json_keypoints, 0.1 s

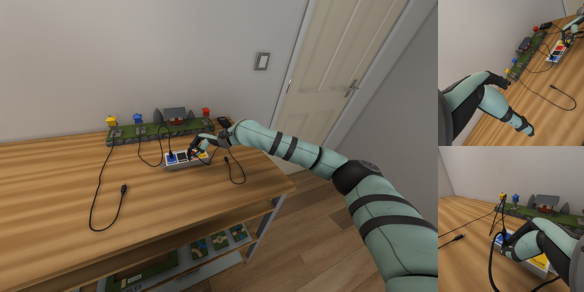R 599 -50 79, -22 70 -67, 93 36 7, 1, tips 14 30 104, 13 49 106, 6 38 53. L 456 270 311, 0 0 -100, -99 16 0, 81, tips 13 10 103, 18 -89 104, 3 -90 105. Base. Camera 210 -24 406, 77 -24 -60, -26 -96 6
{"right": {"points": [625.9, -134.6, 160.1, 589.6, -53.8, 78.5, 609.0, -46.4, 79.9], "thumb": [14.2, 29.6, 104.5], "index": [13.5, 48.6, 106.0], "middle": [5.8, 37.6, 52.5]}, "left": {"points": [456.4, 270.6, 431.3, 406.8, 278.7, 311.3, 506.0, 262.2, 311.4], "thumb": [12.7, 10.3, 103.3], "index": [17.8, -89.0, 104.3], "middle": [3.4, -89.5, 105.2]}, "base": [0.0, 0.0, 0.000]}

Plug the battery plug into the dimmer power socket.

{"right": {"points": [658.7, -120.4, 158.7, 622.7, -35.0, 81.8, 641.8, -28.8, 82.3], "thumb": [16.2, 50.6, 95.5], "index": [17.5, 26.6, 96.0], "middle": [5.7, 37.4, 53.1]}, "left": {"points": [456.5, 270.7, 431.2, 406.9, 278.8, 311.2, 506.1, 262.3, 311.2]}, "base": [0.0, -0.1, 0.000]}
